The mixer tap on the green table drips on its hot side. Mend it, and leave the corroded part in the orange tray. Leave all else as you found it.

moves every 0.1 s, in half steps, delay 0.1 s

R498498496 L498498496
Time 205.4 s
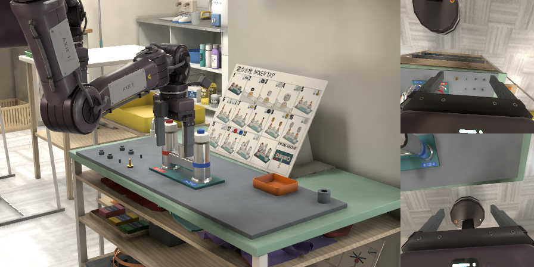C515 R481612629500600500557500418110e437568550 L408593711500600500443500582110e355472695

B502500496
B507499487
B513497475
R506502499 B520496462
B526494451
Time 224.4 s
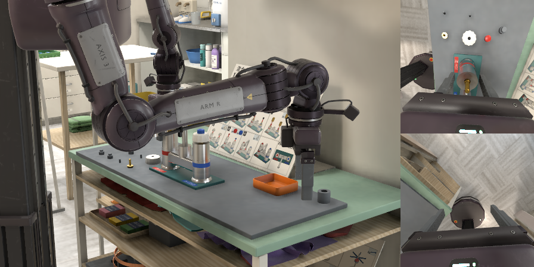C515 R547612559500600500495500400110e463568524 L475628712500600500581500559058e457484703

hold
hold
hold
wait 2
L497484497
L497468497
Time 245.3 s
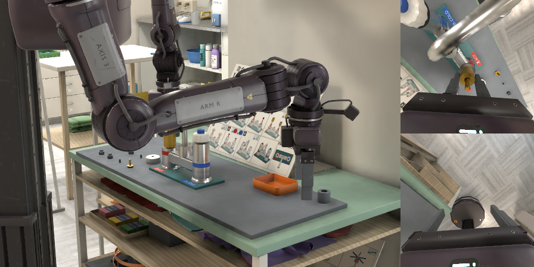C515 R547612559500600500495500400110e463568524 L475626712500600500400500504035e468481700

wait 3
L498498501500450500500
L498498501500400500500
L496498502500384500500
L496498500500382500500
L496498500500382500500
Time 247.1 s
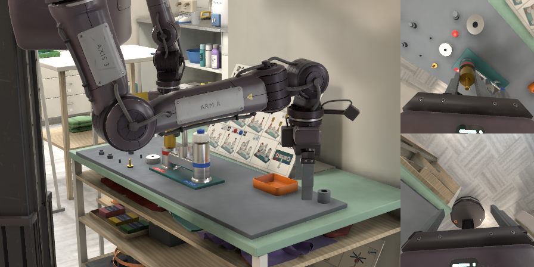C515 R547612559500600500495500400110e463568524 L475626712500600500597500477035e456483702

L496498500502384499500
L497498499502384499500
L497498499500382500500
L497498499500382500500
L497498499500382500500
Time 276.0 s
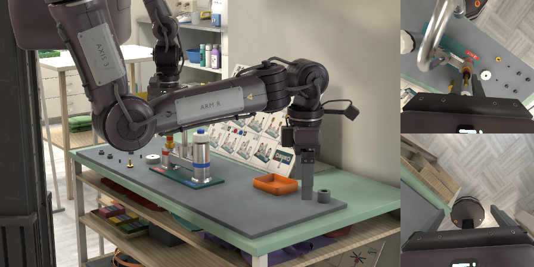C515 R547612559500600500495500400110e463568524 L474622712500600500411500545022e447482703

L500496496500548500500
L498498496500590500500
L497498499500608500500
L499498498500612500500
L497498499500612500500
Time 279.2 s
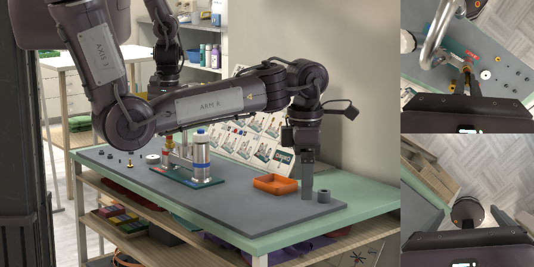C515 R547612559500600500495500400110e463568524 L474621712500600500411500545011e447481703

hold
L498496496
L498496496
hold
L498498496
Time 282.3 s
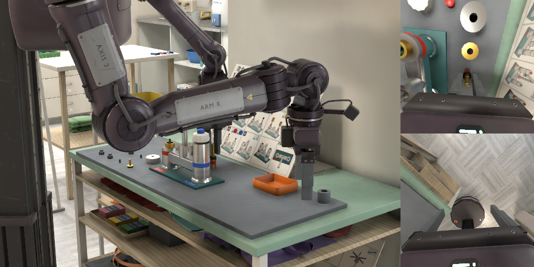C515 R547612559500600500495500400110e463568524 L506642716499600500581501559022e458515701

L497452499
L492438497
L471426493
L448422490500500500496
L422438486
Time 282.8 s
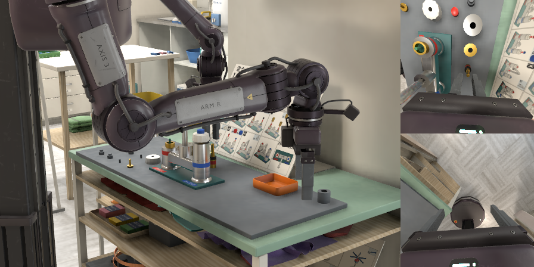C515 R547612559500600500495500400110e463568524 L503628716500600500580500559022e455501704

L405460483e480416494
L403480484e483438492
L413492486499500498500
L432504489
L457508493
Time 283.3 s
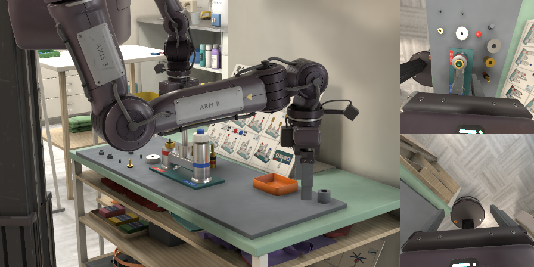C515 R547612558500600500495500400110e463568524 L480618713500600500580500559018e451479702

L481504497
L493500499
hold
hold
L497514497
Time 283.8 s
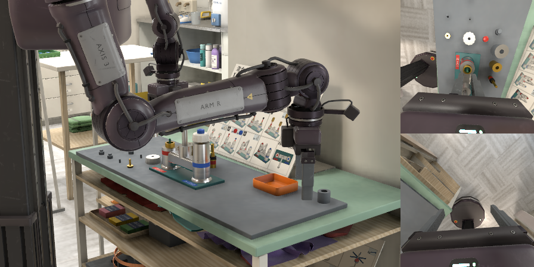C515 R547612559500600500495500400110e463568524 L475620712500600500580500559018e451478702

L497530499
L499538498
L499536498
L499526498
L497514499
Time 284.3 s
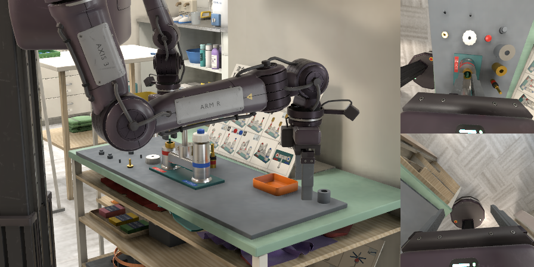C515 R547612559500600500495500400110e463568524 L475629712500600500580500559018e452486703

L497506497
L497500497
hold
L499498498500500500482
L499498498
hold
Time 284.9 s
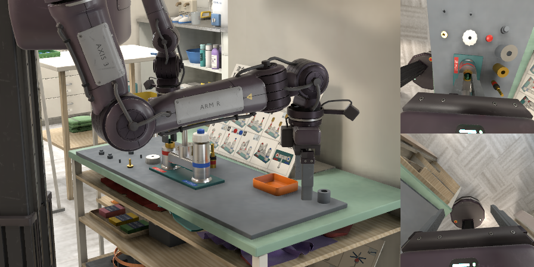C515 R547612559500600500495500400110e463568524 L475630712500600500580500559018e452488704

hold
hold
hold
hold
hold
L497476499
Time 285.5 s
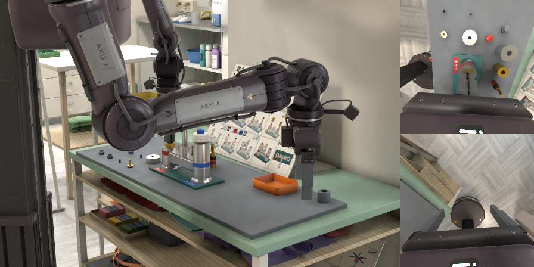C515 R547612559500600500495500400110e463568524 L475630712500600500580500559005e452488704

L504458498
L530458500
L564472500
L586484497
L597494486
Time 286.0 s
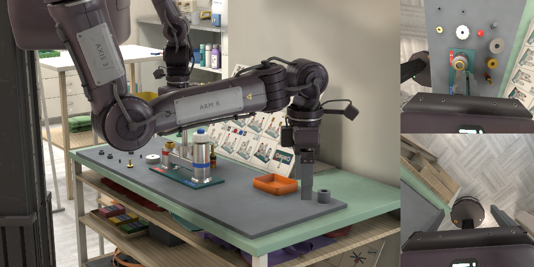C515 R547612558500600500495500400110e463568524 L484622712500600500581500559005e452483703

L596500471
L593502457
L584504443
L578506433
L573508428
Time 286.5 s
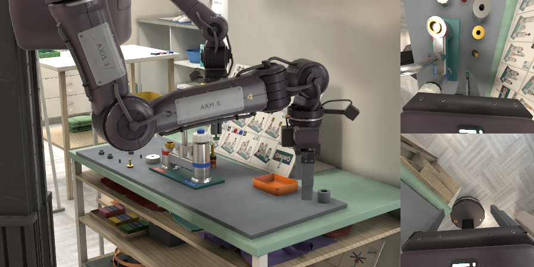C515 R547612559500600500495500400110e463568524 L510623702500600500581500559005e455499704

L570510425
L566512423
L566514421
L566516423
L567518424
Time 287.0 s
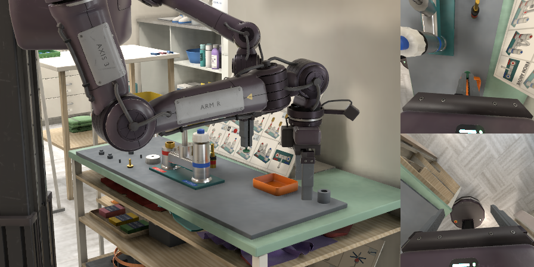C515 R547612559500600500495500400110e463568524 L530627681500600500581500559005e465519698

L567522433
L559524446
L539526465
L519524483
L504512494
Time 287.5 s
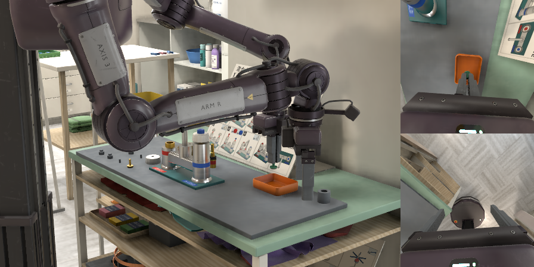C515 R547613558500600500495500400110e463568524 L545634667499600500581500559005e479533687

hold
hold
hold
L499518498
L499538498
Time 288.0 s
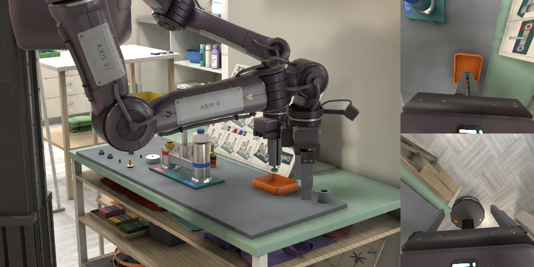C515 R547612559500600500495500400110e463568524 L545635667500600500581500559005e480534686

L497544499
L497538499
L497526499
L497514497500500500514
L497506497
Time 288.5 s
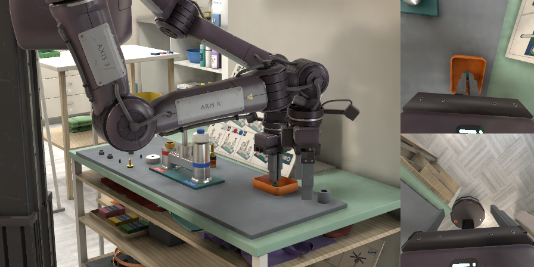C515 R547612559500600500495500400110e463568524 L546645667500600500581500559005e482538681

hold
hold
hold
hold
L497484499
L494470501
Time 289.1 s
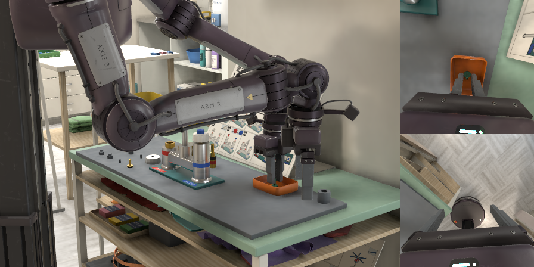C515 R547612559500600500495500400110e463568524 L545646667500600500581501559019e482539681

L480450509e485472531
L461436521
L442438537
L425448548500500500500
L420458557
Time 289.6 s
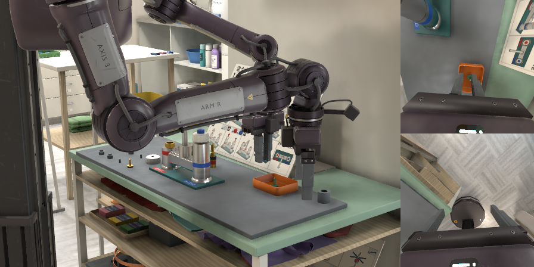C515 R547612559500600500495500400110e463568524 L536632673500600500581500559019e474530691

L421466563
L421472568
L421476570
L421480570
L420484570
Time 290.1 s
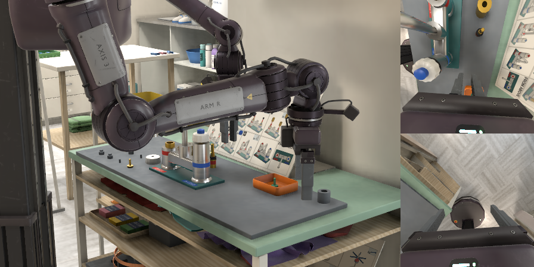C515 R547612559500600500495500400110e463568524 L514624692500600500581500559019e459509702

L419486569
L417488569
L415492564
L410494559
L405498553
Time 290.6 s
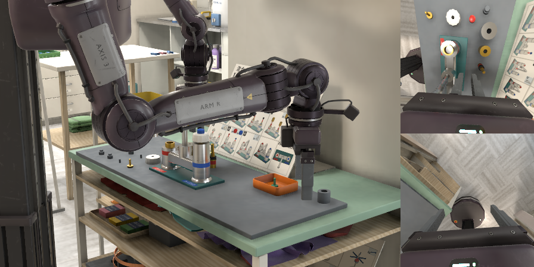C515 R547612559500600500495500400110e463568524 L492622711500600500581500559019e453488703

L401502544
L396506533
L394510523
L394518512
L397524499
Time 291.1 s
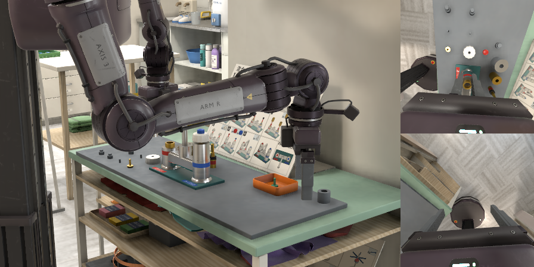C515 R547612559500600500495500400110e463568524 L464624721500600500580500559019e453481702

L406534491
L422542486
L451540489
L477532493
L492518497
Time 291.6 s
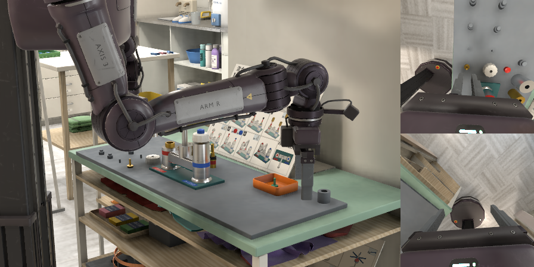C515 R547612559500600500495500400110e463568524 L445634719500600500580500559019e452489704

hold
hold
hold
L499516498
L501534497
L501544497
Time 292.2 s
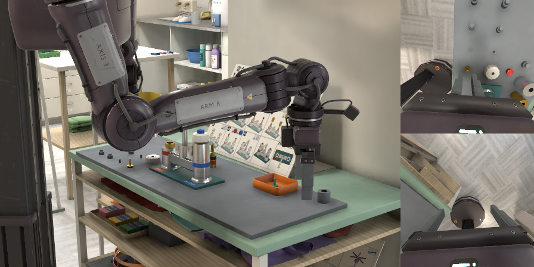C515 R547612559500600500495500400110e463568524 L444637719500600500580500559019e452493704

L498542501
L497530499
L497516497
hold
hold
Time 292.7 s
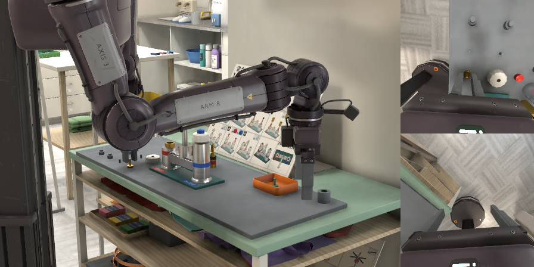C515 R547612559500600500495500400110e463568524 L445647719500600500580500559019e451503704

L499498498502500499481
hold
hold
L497498499
hold
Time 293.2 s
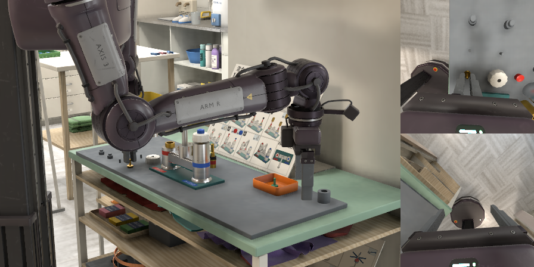C515 R547612559500600500495500400110e463568524 L445647719500600500580500559006e451503704

hold
hold
hold
L499490498
L501480497
L509464496
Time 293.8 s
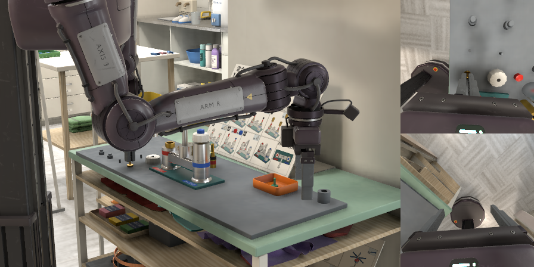C515 R547612559500600500495500400110e463568524 L445646719500600500580500559005e451502704

L523448492
L543438488
L560436482
L566442482
L571450482
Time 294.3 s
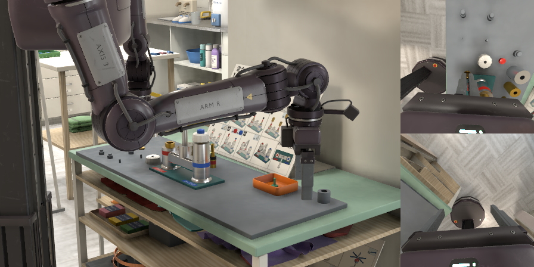C515 R547612559500600500495500400110e463568524 L456631716500600501580499559005e452488703

L568460481
L561470484e490486498
L551486486
L538498488
L521508493
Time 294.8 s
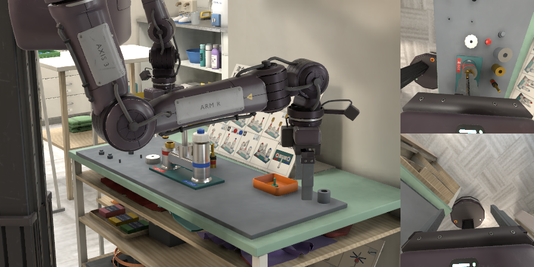C515 R547612559500600500495500400110e463568524 L473623712500600500581500559005e451481702

L507512497
L500508496
hold
hold
L497500499
L497504499
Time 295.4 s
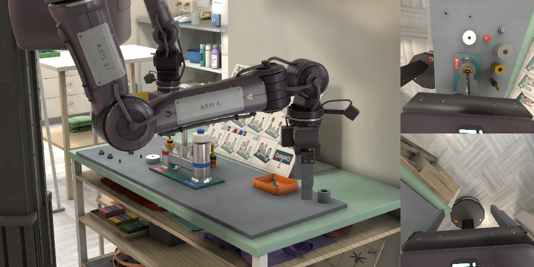C515 R547612559500600500495500400110e463568524 L475625712500600500580500559005e451484703

L497506499
L497508499
L497508499
L497508497
L497506499
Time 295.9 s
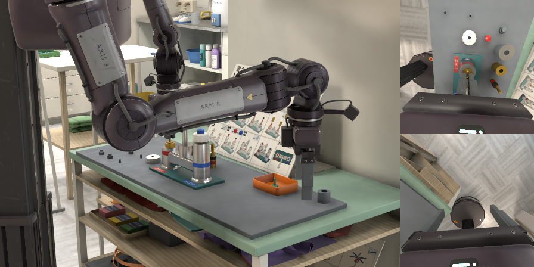C515 R547612559500600500495500400110e463568524 L475628712500600500580500559005e452486703

L499508498
L499508498
hold
hold
hold
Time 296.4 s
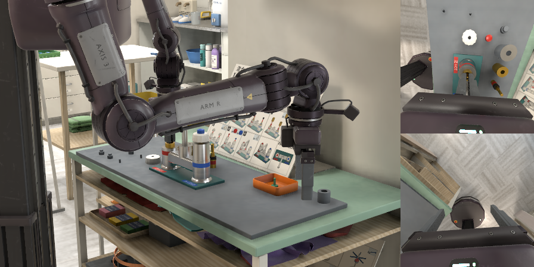C515 R547612559500600500495500400110e463568524 L475630712500600500580500559005e452488703

L497498497500500500514
hold
hold
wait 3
L499490498500500500503
L499474498
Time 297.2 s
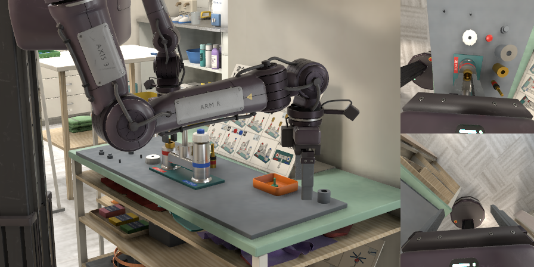C515 R547612559500600500495500400110e463568524 L475630712500600500580500559019e452488703

L516462502
L548462505
L576472508
L595486513
L598506514
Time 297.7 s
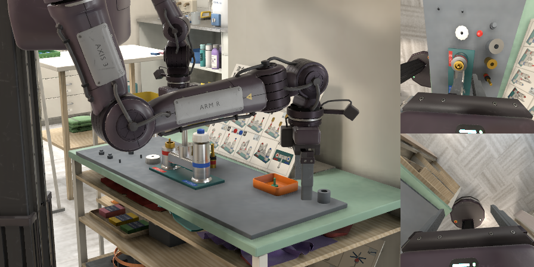C515 R547612558500600500495500400110e463568524 L485622713500600500581500559022e452485703

L590522511
L566530506
L534530503
L511522500
hold
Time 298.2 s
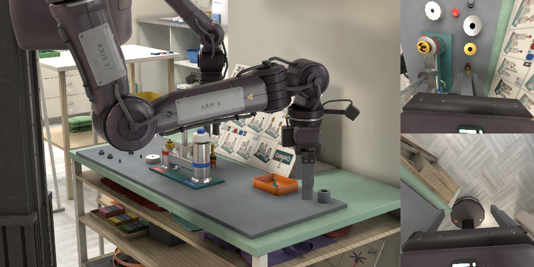C515 R547612559500600500495500400110e463568524 L506628716500600500581501559022e456502703

hold
hold
hold
hold
L497518499
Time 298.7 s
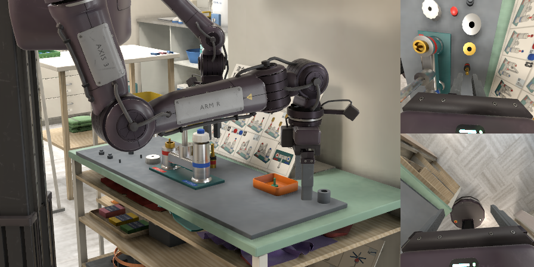C515 R547612559500600500495500400110e463568524 L506629716500600500581500559022e456504703

L497538497
L497548497
L497546499
L497534499
L497518499
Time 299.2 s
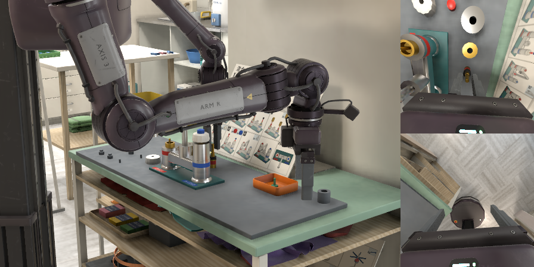C515 R547612559500600500495500400110e463568524 L506639716500600500581500559022e458513702

hold
L498498496
L498498496500500500478
hold
L497498499
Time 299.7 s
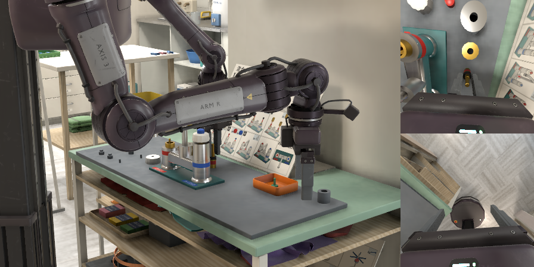C515 R547612559500600500495500400110e463568524 L506642716500600500581500559022e459515701

hold
hold
hold
hold
hold
L497488499
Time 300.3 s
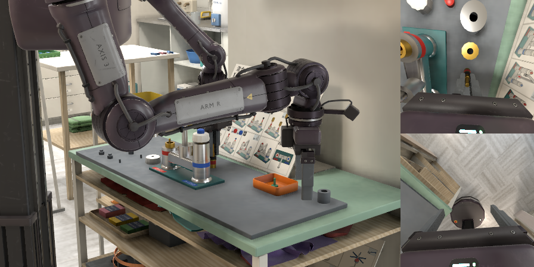C515 R547612559500600500495500400110e463568524 L506642716500600500581500559011e459515701

L497478497502502499500
L495454498
L488432497500502500500
L472416495498504501500
L454414490
